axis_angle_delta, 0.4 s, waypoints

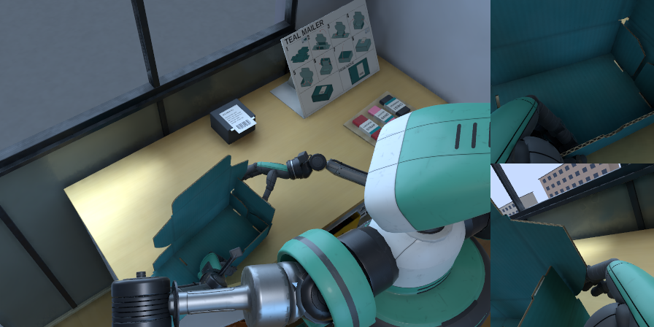R 467 98 114, -22 87 -45, 95 30 10, 95, tips 15 -9 123, 22 99 126, 4 103 125, -13 104 122, -28 103 103. L 322 236 28, -2 -57 -82, -97 -18 15, 0, tips 17 -40 123, 17 -52 125, 5 -54 123, -12 -54 120, -27 -56 108. Base. Camera -189 484 1205, 54 -31 -78, -50 -86 0

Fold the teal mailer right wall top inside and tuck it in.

right position: 0.3 0.9 -0.1; rotation: -0.07 0.35 -0.94 5.5; gripper: 9.3; thumb: 0.1 0.1 0.0; index: 0.0 -0.3 0.1; middle: 0.0 -0.1 0.0; ring: 0.0 -0.1 0.0; little: 0.0 -0.1 0.0
left position: 0.1 0.1 -0.3; rotation: 0.35 -0.42 0.84 0.4; gripper: 0.0; thumb: 0.1 -3.1 -1.6; index: 0.3 1.7 -0.8; middle: 0.0 0.8 -0.3; ring: 0.0 0.2 -0.1; little: 0.0 0.1 0.0
base: 0.0 0.0 0.0
